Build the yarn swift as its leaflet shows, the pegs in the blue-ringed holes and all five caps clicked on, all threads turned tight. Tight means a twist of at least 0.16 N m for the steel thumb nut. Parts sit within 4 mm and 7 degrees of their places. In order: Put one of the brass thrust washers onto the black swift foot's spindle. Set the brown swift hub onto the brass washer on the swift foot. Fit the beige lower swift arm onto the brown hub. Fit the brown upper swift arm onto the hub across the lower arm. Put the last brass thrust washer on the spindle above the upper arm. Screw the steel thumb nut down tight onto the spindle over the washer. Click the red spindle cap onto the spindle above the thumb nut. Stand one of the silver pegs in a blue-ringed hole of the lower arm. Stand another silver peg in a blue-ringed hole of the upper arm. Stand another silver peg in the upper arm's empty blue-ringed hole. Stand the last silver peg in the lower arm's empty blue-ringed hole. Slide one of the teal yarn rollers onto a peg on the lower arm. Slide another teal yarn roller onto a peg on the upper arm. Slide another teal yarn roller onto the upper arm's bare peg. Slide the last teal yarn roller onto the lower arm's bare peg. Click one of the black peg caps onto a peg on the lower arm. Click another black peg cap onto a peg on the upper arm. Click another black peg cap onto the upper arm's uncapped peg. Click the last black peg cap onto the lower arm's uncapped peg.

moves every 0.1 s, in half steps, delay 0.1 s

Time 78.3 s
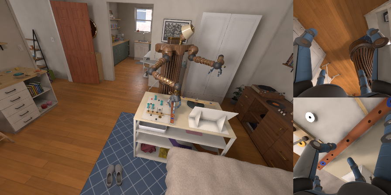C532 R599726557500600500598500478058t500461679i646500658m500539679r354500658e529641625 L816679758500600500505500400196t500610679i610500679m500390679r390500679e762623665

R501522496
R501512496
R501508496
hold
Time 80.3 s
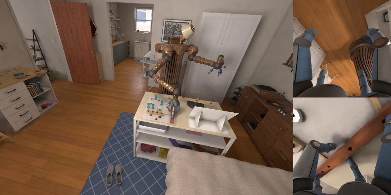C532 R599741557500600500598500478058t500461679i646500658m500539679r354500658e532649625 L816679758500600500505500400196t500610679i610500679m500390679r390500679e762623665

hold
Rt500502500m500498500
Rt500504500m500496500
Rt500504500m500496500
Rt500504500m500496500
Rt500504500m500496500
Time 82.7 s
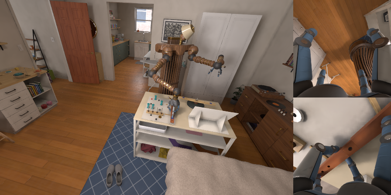C532 R599738557500600500598500478033t500474678i640500662m500527678r359500662e531647625 L816679758500600500505500400196t500610679i610500679m500390679r390500679e762623665

R523428506e463444508
R541420513
R559420520501502501500
R573428526
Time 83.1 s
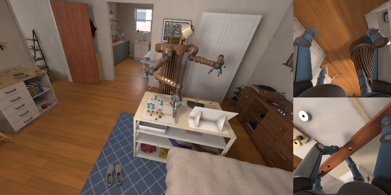C532 R607721561500600499597500477033t500474678i640500662m500527678r359500662e531639623 L816679758500600500505500400196t500610679i610500679m500390679r390500679e762623665

R582436529503504500500e500454492
R586446530e510460487
R590454532501504499500e513464487
R593460534501504499500e521468485
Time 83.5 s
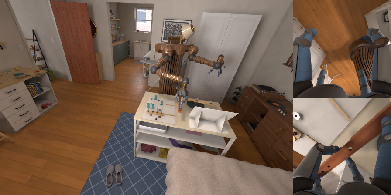C532 R625708568500600499597500474033t500474678i640500662m500527678r359500662e539633617 L816679758500600500505500400196t500610679i610500679m500390679r390500679e762623665

R595462536503504500500e528472483
R595464536503504500500e531472483
R597468536501504499500e538472482
R597470536501504499500e544474482
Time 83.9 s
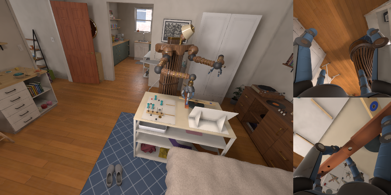C532 R646699577500600500596500471033t500474678i640500662m500527678r359500662e553629611 L816680758500600500505500400196t500610679i610500679m500390679r390500679e762623665

R597474536501504499500e545474483
R599476537e550476485
R599478537501502499500e554476486
R597484536501502499500e558476488
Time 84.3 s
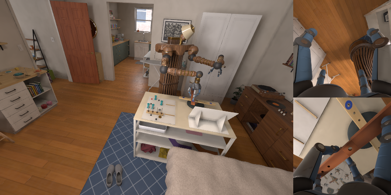C532 R668693586500600500595500468033t500474678i640500662m500527678r359500662e569626606 L816679758500600500505500400196t500610679i610500679m500390679r390500679e762622665

R595494536501502499500e558482490
R589504533e558490493
R578514527e550492496
R558528522
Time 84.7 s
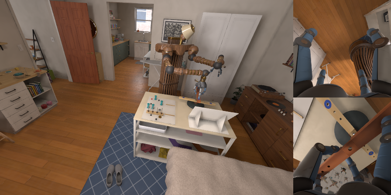C532 R687694594499600500594501467033t500474678i640500662m500527678r359500662e586627605 L816680758500600500505500400196t500610679i610500679m500390679r390500679e762622665

R540538514
R521542504
R510536499
R503526497
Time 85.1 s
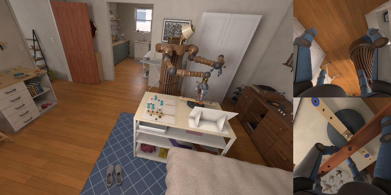C532 R692701596500600500595500467033t500474678i640500662m500527678r359500662e592631605 L816680758500600500505500400196t500610679i610500679m500390679r390500679e762622665

R500516497
R500510497
R501508496
hold
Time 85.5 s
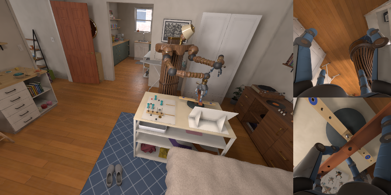C532 R692704597500600500595500467033t500474678i640500662m500527678r359500662e591633605 L816680758500600500505500400196t500610679i610500679m500390679r390500679e762622665

hold
hold
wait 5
R496514504
R493528510500502500500e476492498
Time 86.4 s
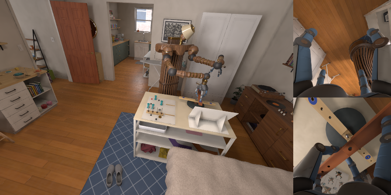C532 R692705597500600500595500467033t500474678i640500662m500527678r359500662e591633606 L816680758500600500505500400196t500610679i610500679m500390679r390500679e762622665

R493540513
R494542511
R496542504501500501500
R499536499
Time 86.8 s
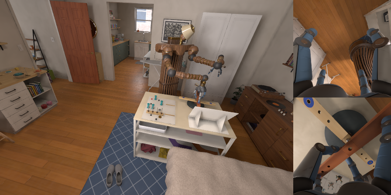C532 R690713600499600500594500467033t500474678i640500662m500527678r359500662e590637606 L816680758500600500505500400196t500610679i610500679m500390679r390500679e762622665

R501530499
R500524497
R500518497499500496500
R500518497499500493500
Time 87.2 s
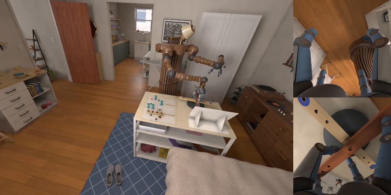C532 R691718600500600499594500467033t500474678i640500662m500527678r359500662e590640607 L816680758500600500505500400196t500610679i610500679m500390679r390500679e762622665

R499522496497500489500
R497522494496500487500e452504503
R499514496499500490500e463492500
Re476488498
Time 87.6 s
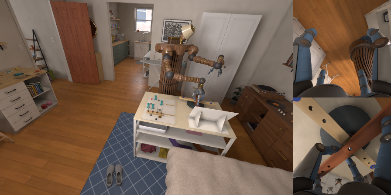C532 R690722600508600497594492467033t500474678i640500662m500527678r359500662e584643607 L816679758500600500505500400196t500610679i610500679m500390679r390500679e762622665

hold
hold
hold
R500506497500500497500
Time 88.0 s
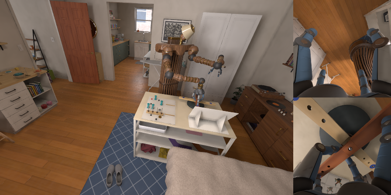C532 R691722600508600497594492467033t500474678i640500662m500527678r359500662e584643607 L816680758500600500505500400196t500610679i610500679m500390679r390500679e762622665

R500512497499500496500
R500514497499500496500
R500512497
R499512496
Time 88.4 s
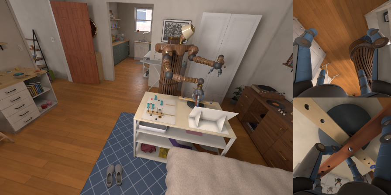C532 R691724600510599495594489467033t500474678i640500662m500527678r359500662e583645608 L816680758500600500505500400196t500610679i610500679m500390679r390500679e762622665

R500510494501500499500
R503510494
R503510494501500501500
R503510494501500504500
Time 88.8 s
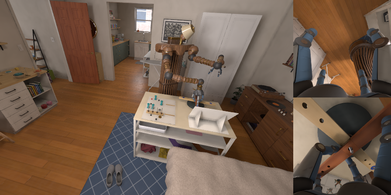C532 R691726600510599496594489467033t500474678i640500662m500527678r359500662e583646608 L816679758500600500505500400196t500610679i610500679m500390679r390500679e762622665

R503514494503502509500
R504518493503502511500
R504520493503500511500
R504514493504500510500
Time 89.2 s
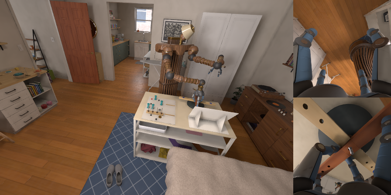C532 R691728600503600499594497467033t500474678i640499662m500527678r359500662e588646608 L816680758500600500505500400196t500610679i610500679m500390679r390500679e762623665

R503512494501500507500
R501514493
R501510493500502503500
hold
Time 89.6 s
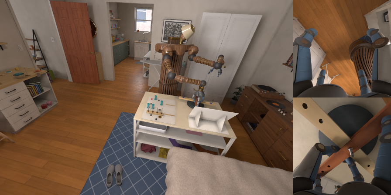C532 R691730600499600500594500467033t500474678i640499662m501526678r359500662e591646608 L816680758500600500505500400196t500610679i610500679m500390679r390500679e762622665

hold
Rt500522488i495501504m499468482r505500504
Rt500508496m499481490
Rt500471508i500501500m499522507r501500500
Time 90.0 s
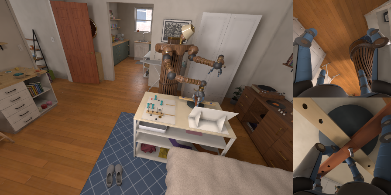C532 R691730600499600500594501466034t500473678i640499662m501526678r359500662e592646608 L816680758500600500505500400196t500610679i610500679m500390679r390500679e762622665

Rt500436506i504501497m499558507r498500498
R500504494t500432502i504501496m500577502r495500496
Rt500451494i505500496m500553497r494500495
Rt500475493m500533492
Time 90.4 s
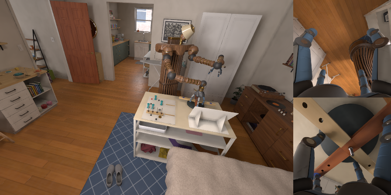C532 R691730599499600500594501466173t500402683i644500659m500595684r355500658e592646608 L816680758500600500505500400196t500610679i610500679m500390679r390500679e762622665

hold
Rt500496499r497500497
hold
Rt500499500
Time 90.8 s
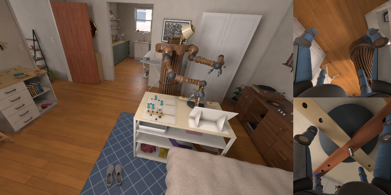C532 R691730599499600500594501466195t500391679i646500657m500609679r357500660e592646608 L816680758500600500505500400196t500610679i610500679m500390679r390500679e762622665

R501500496t500506499m500497500r497500497
R500486497t500513499m500492500
R499468496m500488500e477464491
R490450490t500509500m500489500e468454490
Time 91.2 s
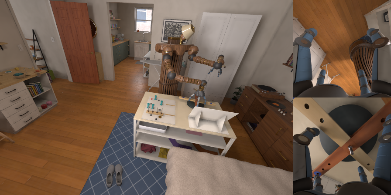C532 R691726599499600499594500466179t500402679i646500657m500600679r358500661e591644607 L816680758500600500505500400196t500610679i610500679m500390679r390500679e762622665

R475442483t500506500m500489500e453450490
R444452469500498500500t500505500m500489500e426458494
R418468454t500505500m500489500e404464499
R406480447503494500500t500506500m500489500e394472506
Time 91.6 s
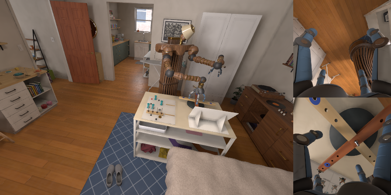C532 R679715593500600499594500467157t500410679i646500657m500586679r358500661e579637606 L816680758500600500505500400196t500610679i610500679m500390679r390500679e762623665

R404488449503492500500t500507500m500489500e398474511
R406492450501490501500t500508500m500488500e400472515
R406494447501488501500t500508500m500488500e401474519
R404496446501488501500t500508500m500488500e399472523
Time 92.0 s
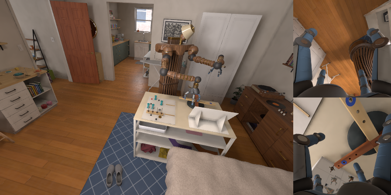C532 R658712583500600500597500475133t500419679i646500657m500572679r358500661e562634609 L816680758500600500505500400196t500610679i610500679m500390679r390500679e762622665

R404498446500488500500t500508500m500488500e401474528
R403498447500486500500t500508500m500488500e408474529
R404496449501486501500t500508500m500488500e411476532
R406498447501486501500t500511500m500488500e415474533
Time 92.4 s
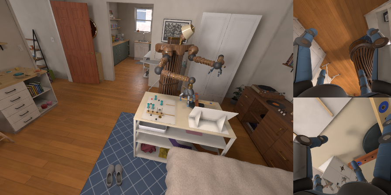C532 R636710572500600500599500485108t500430679i646500657m500558679r358500661e547632614 L816679758500600500505500400196t500610679i610500679m500390679r390500679e762623665

R406498447500486500500t500512500m500487499e414474538
R404496446499486501500t500512500m500487494e418476539
R404496446499486501500t500512500m500488489e423480539
R404498446500488500500t500512500m500489487e425474541
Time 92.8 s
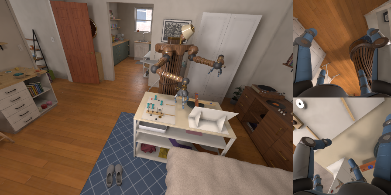C532 R615709561500600500600500497076t500445679i646500657m500541673r358500661e535630619 L816679758500600500505500400196t500610679i610500679m500390679r390500679e762622665

R404500449500488500500t500512495m500496493
R404498449500486500500t500512490m500496494
R406500447500486503500t500510489m500498497e439478538
R404504446500488503500t500506493e446476534
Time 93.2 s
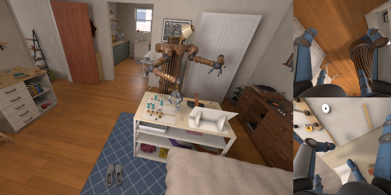C532 R594708550500600500600500507053t500461669i646500657m500534663r358500661e528629623 L816679758500600500505500400196t500610679i610500679m500390679r390500679e762623665

R404508446500488500500t500504495e446484536
R406514447500490500500t500503496e449488536
R407524449499492501500t500502499m500498500e453494535
R411536450499494501500t500500502i498500502m500495498r498500498e460502528
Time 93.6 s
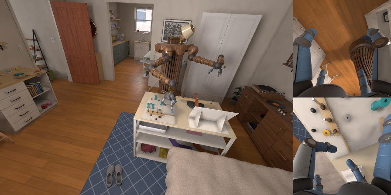C532 R573711540501600501599499516048t500466664i646500657m500533663r358500661e526630625 L816679758500600500505500400196t500610679i610500679m500390679r390500679e762622665

R420546453499496501500t500500499i500501500m500501500r496500496e463504528
R435560460t500500499m500502501
R454566467t500501498i501500499m500502501
R476568479
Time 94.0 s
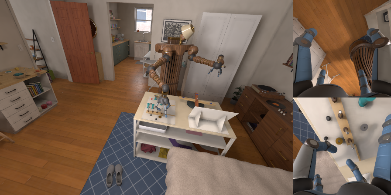C532 R557722533501600501598499518048t500466664i646500658m500533663r359500662e528636624 L816679758500600500505500400196t500610679i610500679m500390679r390500679e762623665

R492562486
R497552491 L504504499
R501542493
R503530494e457492528
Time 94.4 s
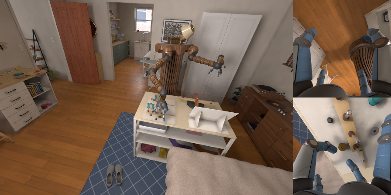C532 R556733532500600501598499517047t500467663i645500659m500533663r359500662e531643624 L816679758500600500505500400196t500610679i610500679m500390679r390500679e762623665

R503520494
R501512493
hold
hold
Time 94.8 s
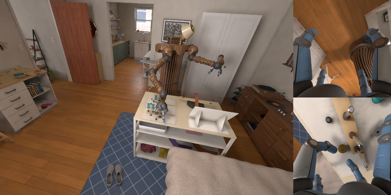C532 R556735532500600500599500517047t500467663i645500659m500533663r359500662e532643623 L816679758500600500505500400196t500610679i610500679m500390679r390500679e762622665

R503504494
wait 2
R503514494
R504526496
R504536496
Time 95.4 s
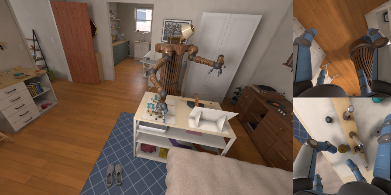C532 R556737532500600500599500517047t500467663i645500659m500533663r359500662e532645624 L816679758500600500505500400196t500610679i610500679m500390679r390500679e762623665

R503538494
R500536494
R499530493
R501524493
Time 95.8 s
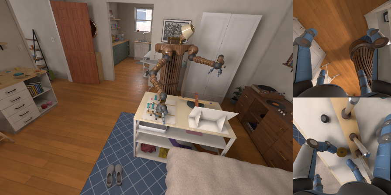C532 R557744532500600501598500517047t500467663i645500659m500533663r359500662e534649624 L816679758500600500505500400196t500610679i610500679m500390679r390500679e762622665

R501518493
R501514493
R501512493
hold
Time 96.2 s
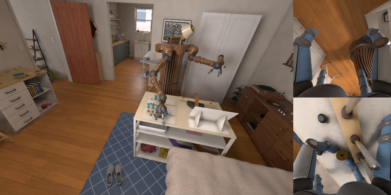C532 R557747532500600500599500517047t500467663i645500659m500533663r359500662e535650623 L816679758500600500505500400196t500610679i610500679m500390679r390500679e762622665

hold
Rt500502500m500497500
Rt500504500m500495500
Rm500495500
Rm500495500
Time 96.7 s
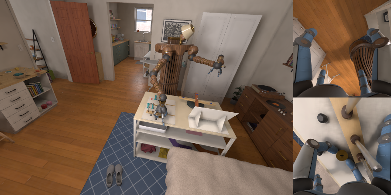C532 R557747532500600500599500517040t500470663i645500659m500530663r359500662e535650623 L816679758500600500505500400196t500610679i610500679m500390679r390500679e762623665

Rt500505500m500495500
Rm500495500
Rt500500499i501500499m500499500
Rt500501498i499500500m500496497r497500497
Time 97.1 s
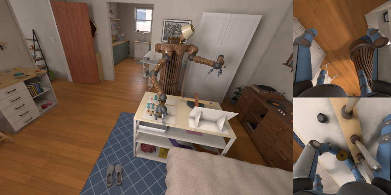C532 R557747532500600500599500517034t500473663i645500659m500526663r359500662e535650623 L816679758500600500505500400196t500610679i610500679m500390679r390500679e762623665

Rt500503497i496500503m500493495r501500500
Rt500505497i493500506r505500504
Ri493500505r506500504
Ri493500505m500494497r505500503
